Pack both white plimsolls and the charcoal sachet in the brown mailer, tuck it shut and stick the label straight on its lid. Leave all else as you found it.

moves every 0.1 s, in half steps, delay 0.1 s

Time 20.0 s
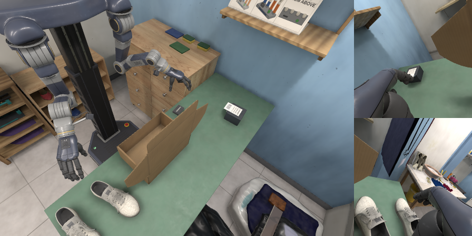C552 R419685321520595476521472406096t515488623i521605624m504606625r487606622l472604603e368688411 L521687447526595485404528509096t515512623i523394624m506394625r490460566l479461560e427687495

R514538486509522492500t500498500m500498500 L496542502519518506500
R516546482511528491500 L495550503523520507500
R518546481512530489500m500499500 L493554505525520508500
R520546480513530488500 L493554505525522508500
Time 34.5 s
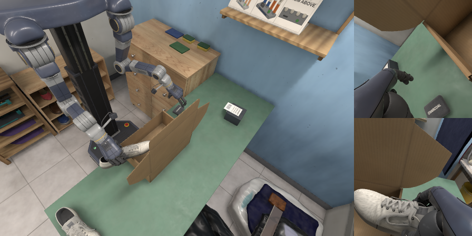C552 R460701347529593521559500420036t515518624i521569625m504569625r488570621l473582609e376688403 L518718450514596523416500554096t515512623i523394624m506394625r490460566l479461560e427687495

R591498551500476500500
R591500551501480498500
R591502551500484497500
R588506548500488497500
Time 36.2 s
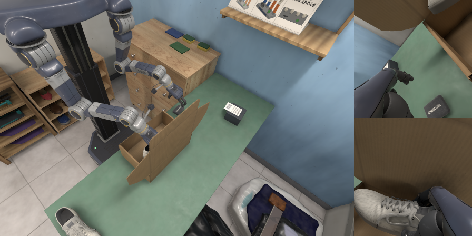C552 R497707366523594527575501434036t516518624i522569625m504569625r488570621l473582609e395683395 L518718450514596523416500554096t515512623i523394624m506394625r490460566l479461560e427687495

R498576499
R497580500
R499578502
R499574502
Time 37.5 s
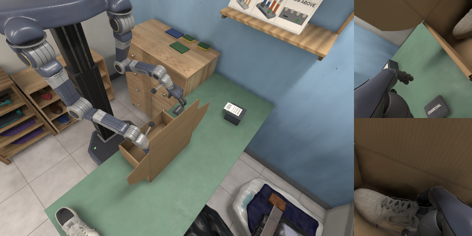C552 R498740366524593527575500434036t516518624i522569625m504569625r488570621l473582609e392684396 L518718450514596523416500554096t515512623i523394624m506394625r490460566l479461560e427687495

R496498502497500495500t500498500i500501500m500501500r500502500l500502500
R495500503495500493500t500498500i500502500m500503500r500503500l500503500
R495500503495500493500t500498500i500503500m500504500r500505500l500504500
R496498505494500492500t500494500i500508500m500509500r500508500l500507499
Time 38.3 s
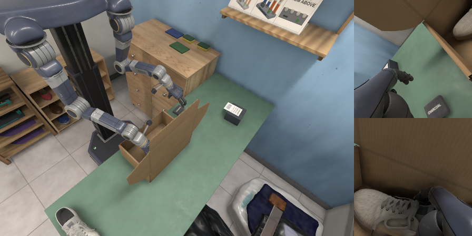C552 R497740367531593520575489435075t515500625i521592625m504589626r487589622l472598606e387686399 L518718450514596523416500554096t515512623i523394624m506394625r490460566l479461560e427687495

R474454496491500489500t500498500i500502500
R466440497492500491500r500502500
R456430499494500492500l500498501
R448422500497500495500
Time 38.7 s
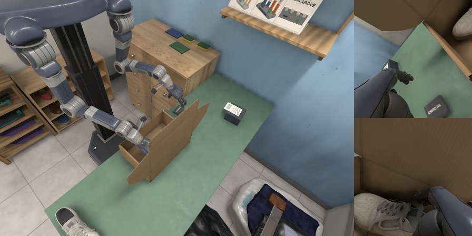C552 R492730366538591514574479436096t515490624i521603625m504603626r487604622l472605602e379688402 L518718450514596523416500554096t515512623i523394624m506394625r490460566l479461560e427687495

R440416499
R436418498500502500500
R435430487502508501500
R437446475505514504500
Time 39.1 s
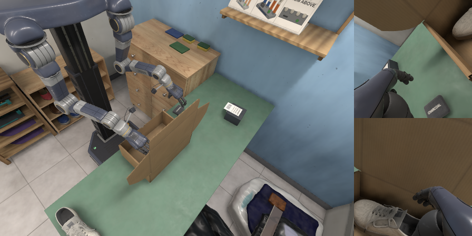C552 R478711365541590511572476435096t515490624i521603625m504604626r487604622l472602603e368689409 L518718450514596523416500554096t515512623i523394624m506394625r490460566l479461560e427687495

R440468457507524504500
R441484440509532505500
R442492432512534505500
R442494432512534505500
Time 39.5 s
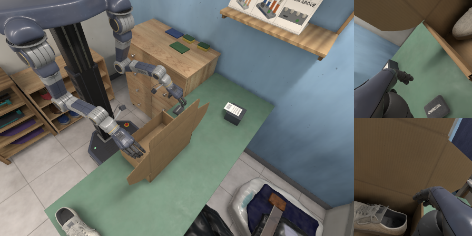C552 R466705356541591509561481423096t515490624i521603625m504604626r487604622l472602603e366688410 L518718450514596523416500554096t515512623i523394624m506394625r490460566l479461560e427687495

R442494432509536505500
R442492432509536505500
R442492432510536506500
R443492434510536506500
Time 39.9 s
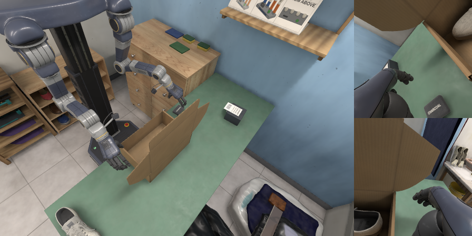C552 R452703339539592505535490407096t515490624i521603625m504604626r487604622l472602603e369689409 L518718450514596523416500554096t515512623i523394624m506394625r490460566l479461560e427687495

R443494434509536505500
R440496431509536505500
R440502428507534504500
R437508426503534503500
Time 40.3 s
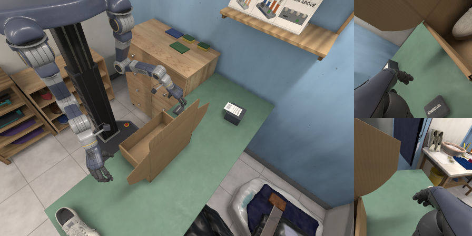C552 R441702326537593502512498401096t515490624i521603625m504604626r487604622l472602603e373689406 L518718450514596523416500554096t515512623i523394624m506394625r490460566l479461560e427687495

R434514423502536501500
R434518420500536500500
R435520419499534502500
R435520419499534502500
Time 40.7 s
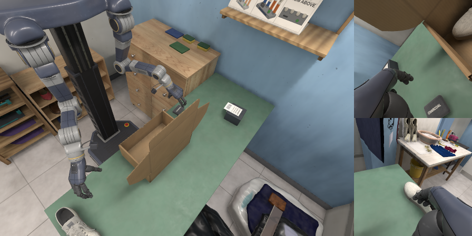C552 R427705308536593495485500401096t515490624i521603625m504604626r487604622l472602603e377688401 L518718450514596523416500554096t515512623i523394624m506394625r490460566l479461560e427687495

R435520419500536500500
R435522419500536500500
R438522421497534500500
R444524427497530500500
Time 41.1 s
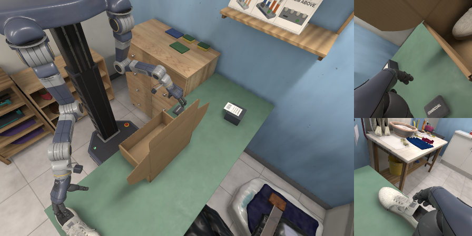C552 R411711287533593485457501410096t515490624i521603625m504604626r487604622l472602603e384685390 L518718450515596523416500554096t515512623i523394624m506394625r490460566l479461560e427687495

R459532440499524502500
R477536457499518502500
R494532476
R502524491
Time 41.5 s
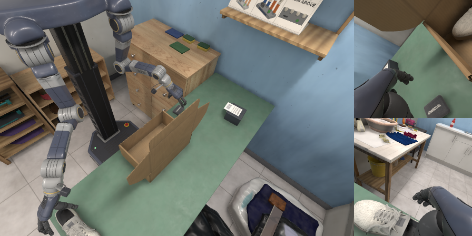C552 R403718275530593480443500418096t515490624i521603625m504604626r487604622l472603603e386683384 L518718450515596523416500554096t515512623i523394624m506394625r490460566l479461560e427687495

R504512498500502500500
hold
hold
hold
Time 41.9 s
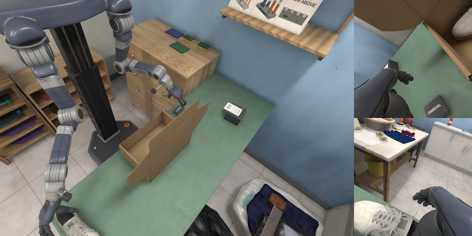C552 R404721273530593479442500419096t515490624i521603625m504604626r487604622l472602603e387682383 L518718450515596523416500554096t515512623i523394624m506394625r490460566l479461560e427687495

R502512501t500507501i500493501m500496500r500496500l500499501
R507530498500502500500
R512546495500504500500t500506500m500496500r500496500
R515556492t500504500i500496500m500496500r500496500l500497502
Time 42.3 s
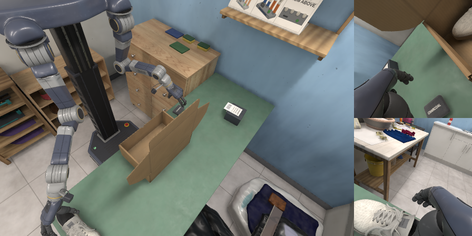C552 R405726273529593479441500419087t515496625i521597626m504600626r487600622l472602604e388682382 L518718450515596523416500554096t515512623i523394624m506394625r490460566l479461560e427687495

R516558490t500504500m500496500r500496500l500497502
R516554490t500505500i500497500m500496500r500496500l500497502
R512540492i500497500m500495500r500496500l500497502
R508526496t500504500i500497500r500496500l500496502
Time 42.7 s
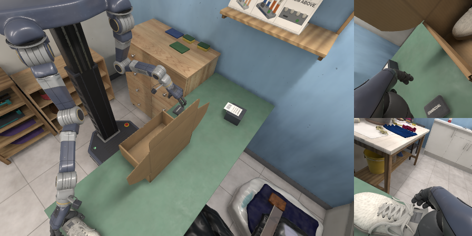C552 R409739270529593479441501420078t515502625i521593626m504595626r487595622l472598606e389680378 L518718450515596523416500554096t515512623i523394624m506394625r490460566l479461560e427687495

R503510500t500504500i500497500m500495500r500496500
Rt500504500i500497500m500495500r500495500l500495502
R499498502t500504500i500497500m500495500r500495500
Rt500504500i500502500m500495500r500495500l500496502
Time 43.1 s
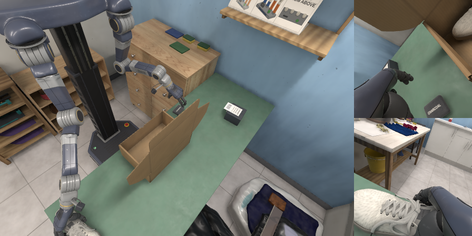C552 R409741270529593479440500420068t515506625i521590626m504589626r488590622l472593608e389679377 L518718450515596523416500554096t515512623i523394624m506394625r490460566l479461560e427687495

Rt500504500i500502500m500495500r500495500l500495501
Rt500499500m500495500r500495500l500499500
Ri500501500m500495500r500495500l500502499
Rm500495500r500495500
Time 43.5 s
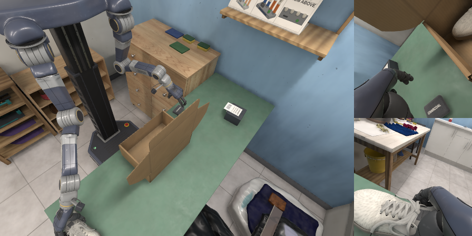C552 R409741270529593479441500420065t516508624i521592626m504584626r488584622l473587610e389679377 L518718450515596523416500554096t515512623i523394624m506394625r490460566l479461560e427687495

Ri500501500m500495500r500495500
Ri500501500m500494500r500499500
Rt500511500i500496500m500498499r500501500l499503499
Rt501523498i500489500m500496498l499502499
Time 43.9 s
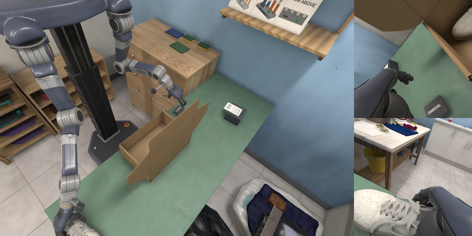C552 R409741270529593479441500420063t516507625i521592626m504579626r488581622l473587610e389679377 L518718450515596523416500554096t515512623i523394624m506394625r490460566l479461560e427687495

Rt501532495i499484500m500493498r500499500l499501500
Rt501526496m500490498r500494499
Rt501526495i500484499m500485497l500499500
Rr500494499
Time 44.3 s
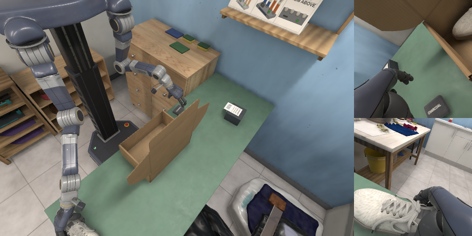C552 R410741270529593479441500420051t516516624i521586626m504578625r487580621l473588610e389679378 L518718450514596523416500554096t515512623i523394624m506394625r490460566l479461560e427687495

Rt501525495r501494499l500501500
R499498502500502500500r501494499l500501500
R497490503498502499500
R496480505497500497500
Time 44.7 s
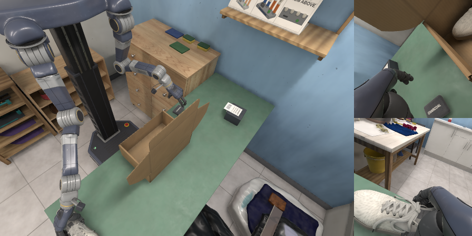C552 R409741270529593478440500420047t516517624i521582625m503576625r488577621l473588610e389679377 L518718450515596523416500554096t515512623i523394624m506394625r490460566l479461560e427687495

R494460508497498495500t501528493i500486498m501485497r500495500l500501500
R488436514495498493500
R483418523495494493500
R482410534497488495500t501528492m501486496r500495499
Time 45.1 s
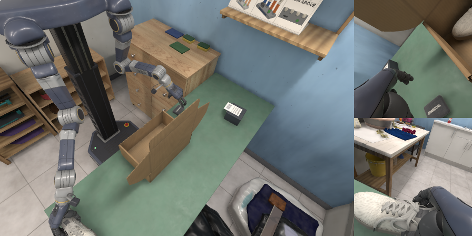C552 R407731272533592476441500419043t516519624i521580625m504573626r488575621l473588610e388682382 L518718450515596523416500554096t515512623i523394624m506394625r490460566l479461560e427687495

R482410543497482497500
R484412547498480499500
R495424556501478498500
R513442566501476498500
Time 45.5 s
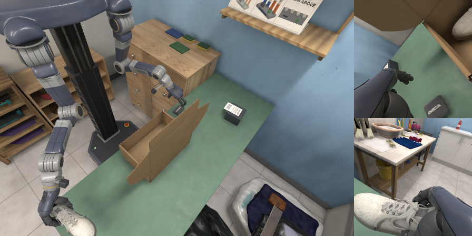C552 R404712281537591479452500412040t517520624i521579625m504572625r487573621l473588610e383685390 L518718450515596523416500554096t515512623i523394624m506394625r490460566l479461560e427687495

R533460575500476500500
R548474583500476500500t499525493i499489499r500496500
R557482585500474500500t499528492i499486498m500485496
R558484586501474498500
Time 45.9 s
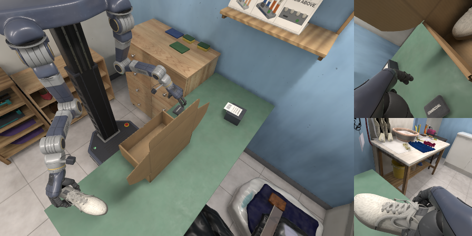C552 R414705300540591487471500404037t516521624i521577625m504570625r487572621l473588610e376688401 L518718450514596523416500554096t515512623i523394624m506394625r490460566l479461560e427687495

R558484586501474498500i500488498r501496500
R557486587501476498500
R557486585500474497500r501495499
R555488583500474500500
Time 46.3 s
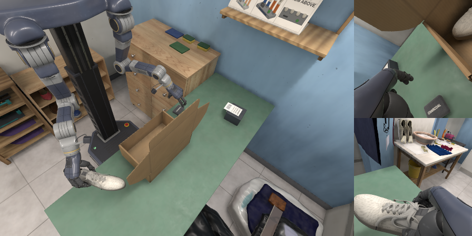C552 R425702317542591494487500401036t516522624i521575625m503569626r488571621l473588610e372689407 L518718450514596523416500554096t515512623i523394624m506394625r490460566l479461560e427687495

R553490579500472500500
R553492574501468498500
R552494568501466498500
R551496567500464500500
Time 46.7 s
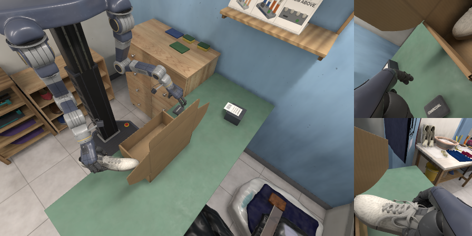C552 R438701334542591504510500400034t516522624i521575625m503569626r488570621l473588610e366688412 L518718450514596523416500554096t515512623i523394624m506394625r490460566l479461560e427687495

R549496565500464500500
R549496565501464498500
R549496565501464498500
R551498564501464498500
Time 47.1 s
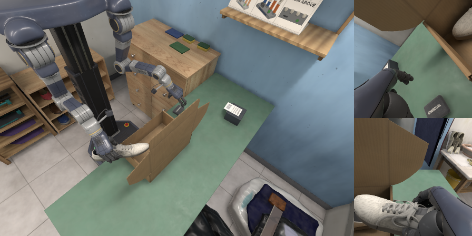C552 R451700351539591517540500408034t516523624i521575625m503568626r488570621l473588610e365688411 L518718450514596523416500554096t515512623i523394624m506394625r490460566l479461560e427687495

R551498564500464497500
R551498567498466499500
R554498569500468500500
R558502570501472498500
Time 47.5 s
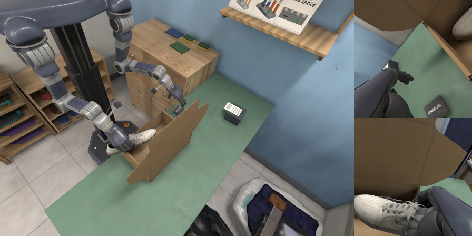C552 R463701365533591526562500422034t516523624i521574625m503568626r488569621l473588610e368689409 L518718450514596523416500554096t515512623i523394624m506394625r490460566l479461560e427687495

R560506572501476498500
R558508570500480500500
R547506558500484500500
R533504541501490498500
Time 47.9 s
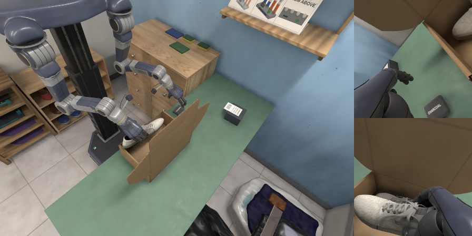C552 R474703379528591531573500432033t516523624i521574625m503568626r488569621l473588610e372689406 L518718450514596523416500554096t515512623i523394624m506394625r490460566l479461560e427687495

R517500523501496498500
R504498508t499527492m501487495r500497500
hold
hold
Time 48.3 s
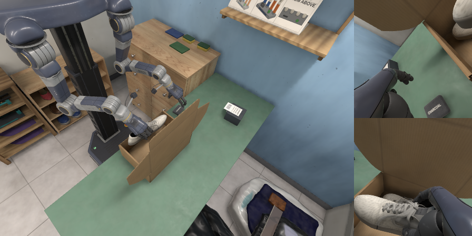C552 R478703383528591532575500434033t516523624i521574625m503568626r488570621l473588610e374688405 L518718450514596523416500554096t515512623i523394624m506394625r490460566l479461560e427687495

hold
R502510501
R504526501
R502548501
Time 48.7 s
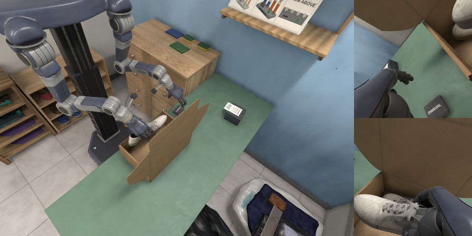C552 R478706383528591532575500434033t515523624i521574625m504568626r488570621l473588610e374688405 L518718450514596523416500554096t515512623i523394624m506394625r490460566l479461560e427687495

R502566501
R499578502
R499580502
R497580500
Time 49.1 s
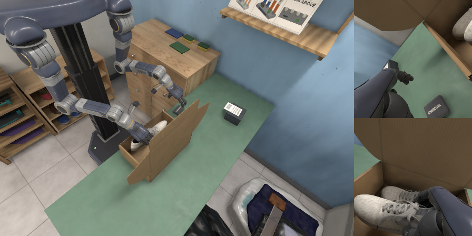C552 R479723383527591532575501434033t515523624i521574625m504568626r488570621l473588610e370689407 L518718450514596523416500554096t515512623i523394624m506394625r490460566l479461560e427687495

R497574500
R497560500
R497544500
R497528500
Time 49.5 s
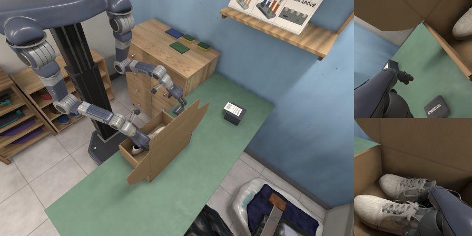C552 R479738383528590532575500434033t515523624i521574625m504568626r488570621l473588610e369689407 L518718450514596523416500554096t515512623i523394624m506394625r490460566l479461560e427687495

R497516500
hold
hold
Ri500491499r500495499
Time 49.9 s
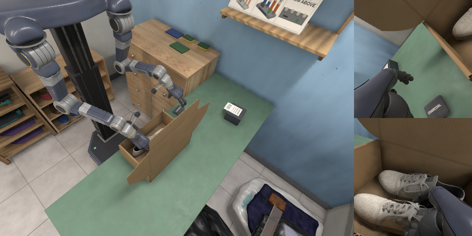C552 R479740383528590532575500434033t515523624i521574625m504568626r488570621l473588610e370689407 L518718450514596523416500554096t515512623i523394624m506394625r490460566l479461560e427687495

hold
R499500502t499520494i500493499m501489496r500497499 Lt500496501i500507501m500504500
R497498500t500507499i500498500m500496499r500499500 Lt500488501i500508501m500512500
Rt500499500i500501500m500501500r500501500 L499500502i501507501
R497496500t500498500i500502500m500502500r500503500l500502499 Lt500494500i501505500m500505500
